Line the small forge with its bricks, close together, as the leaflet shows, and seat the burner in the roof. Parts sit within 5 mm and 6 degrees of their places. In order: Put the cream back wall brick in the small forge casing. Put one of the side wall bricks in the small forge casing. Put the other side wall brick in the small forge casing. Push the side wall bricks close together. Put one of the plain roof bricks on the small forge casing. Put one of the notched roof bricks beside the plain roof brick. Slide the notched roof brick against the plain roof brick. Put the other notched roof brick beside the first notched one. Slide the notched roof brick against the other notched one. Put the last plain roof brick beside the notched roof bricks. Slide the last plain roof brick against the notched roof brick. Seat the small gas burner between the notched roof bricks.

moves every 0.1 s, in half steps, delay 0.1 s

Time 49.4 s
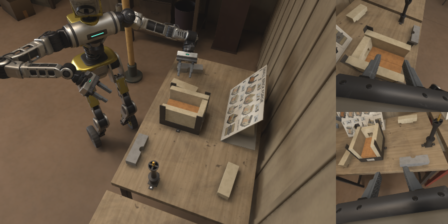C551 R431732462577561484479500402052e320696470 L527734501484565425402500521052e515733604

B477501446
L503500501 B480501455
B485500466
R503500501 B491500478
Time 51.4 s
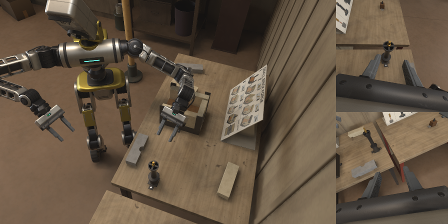C551 R399732399565561456444500417052e297696455 L503735399457565437417500556052e529733503

B566498472
B563499473
B559499475
B554499477
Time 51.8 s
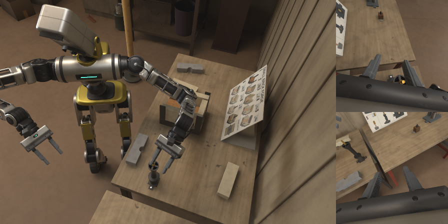C551 R393732372561562450437500422052e296696436 L496735363452565441422500563052e531733463

B547499480
B541499482
L501498504 B533499486
B525500489
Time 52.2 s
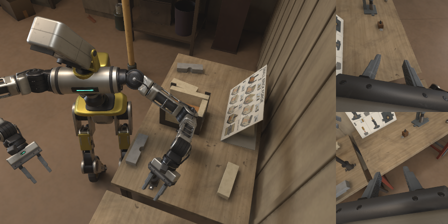C551 R387732353558562447432500426052e294696423 L490735339448565444426500568052e531733435

B517500493
R501498504 B509500496
hold
hold
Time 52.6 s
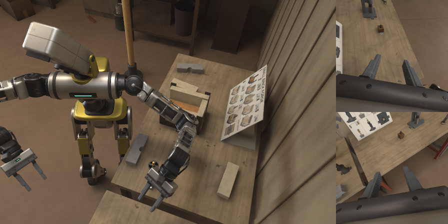C551 R385732347557562446431500428052e293696417 L487735331447565445428500569052e530733424

hold
hold
hold
R500506500 L500506500
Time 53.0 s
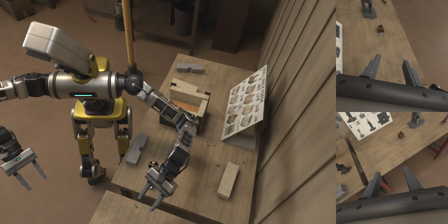C551 R385732348557561446431500428052e293696417 L487734331447564445428500569052e530733424

R500518500e500518500 L500518500e500518500
R500536500e500536500 L500536500e500536500
R500548500e500546500 L500548500e501546502
R500550500e500546500 L500550500e501546502
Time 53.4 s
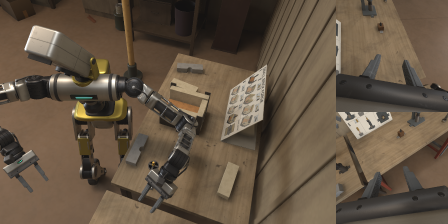C551 R385738348557562446431500428052e293700417 L487740331447565445428500569052e530737424

R500548500e500546500 L500548500e501546502
R500540500e500544500 L500540500e499542498
R500524500e500532500 L500524500e499532496
hold
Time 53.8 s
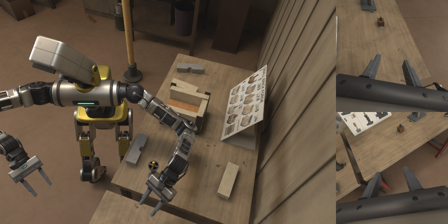C551 R385747348557561446431500428052e293710417 L487750331447565445428500569052e530747424

hold
hold
hold
hold
L513508490
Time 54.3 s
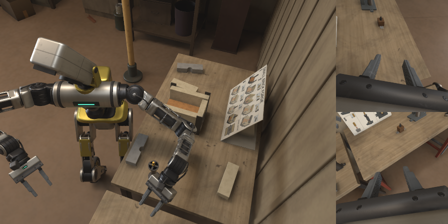C551 R385748348557561446431500428052e293711417 L487750331447564444428500569052e530749424

L530518484501498497506
L557530486505496496500
L579536494505494496505
L594538510505492496500
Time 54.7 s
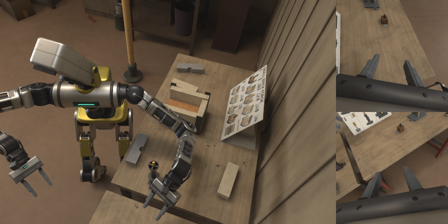C551 R385748348557561446431500428052e293711417 L494754329449566445427500568058e530749424

L600536523505492496505
L600534533505492496500
L598530540505492496504
L597528547505492496500
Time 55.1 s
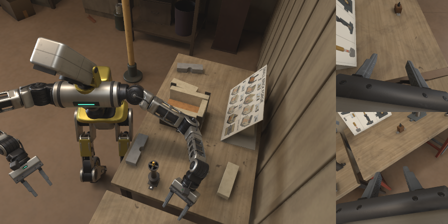C551 R385748348557561446431500428052e293711417 L515761333454569444423500564068e534747432

L594526551505492496505
L593524553503492497500
L591524556503492497504
L590522559504494499500
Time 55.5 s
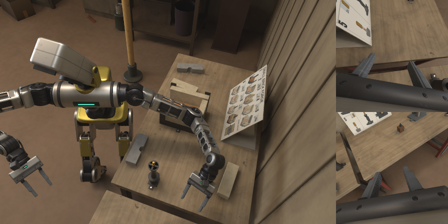C551 R385748348557561446431500428052e293711417 L536767344459572444419500559077e539743443

L589520561502494499500e513468544
L588520564502492499500
L586518565502492499500
L585518567502492499500
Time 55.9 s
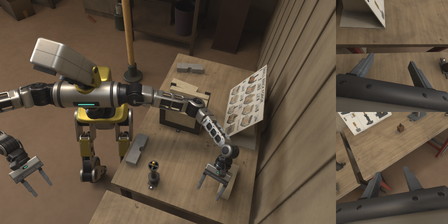C551 R385748348557561446431500428052e293712417 L555772358463573443416500554081e542737453

L584516570502492499503
L580516571502492499500
L578516572502492499500
L574512572502492499500
